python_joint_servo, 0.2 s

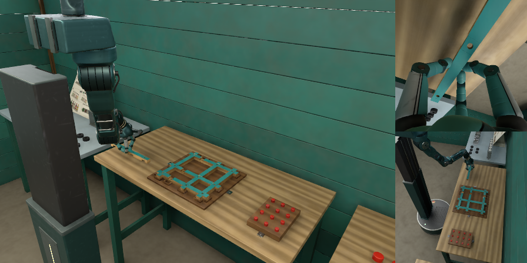R joints -52 26 67 -33 -69 -122, 422 351 50, 0 0 -100, -100 0 0, 16, tips 0 -27 153, 9 5 149, -9 5 148. Torso joints 821. Base. Camera -446 -819 836, 71 56 -43, 62 -78 2
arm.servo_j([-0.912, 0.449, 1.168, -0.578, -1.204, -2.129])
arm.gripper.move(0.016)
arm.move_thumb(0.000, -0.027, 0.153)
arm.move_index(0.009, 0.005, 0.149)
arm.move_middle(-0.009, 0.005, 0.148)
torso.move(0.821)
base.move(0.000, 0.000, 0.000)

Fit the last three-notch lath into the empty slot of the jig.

arm.servo_j([-0.854, 0.419, 1.318, -0.596, -1.364, -2.106])
arm.gripper.move(0.001)
arm.move_thumb(0.000, 0.000, 0.140)
arm.move_index(-0.001, -0.009, 0.139)
arm.move_middle(-0.001, -0.007, 0.141)
